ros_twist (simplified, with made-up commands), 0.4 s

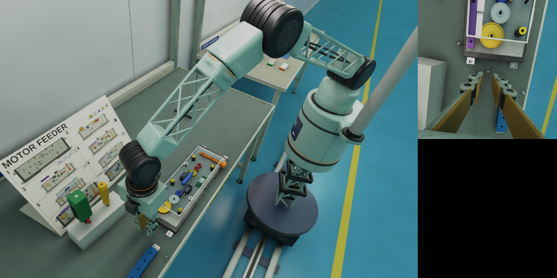R 711 681 848, -2 0 -100, -93 37 2, 23. Base. Camera 538 1105 1705, 2 -73 -68, -98 -15 13

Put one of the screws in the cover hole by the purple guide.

twist: {linear: {x: 0.002, y: -0.001, z: -0.004}, angular: {x: 0.00, y: 0.00, z: -0.01}}
gripper: {position: 0.023}
cmd_vel: {linear: {x: 0.000, y: 0.000}, angular: {z: 0.000}}
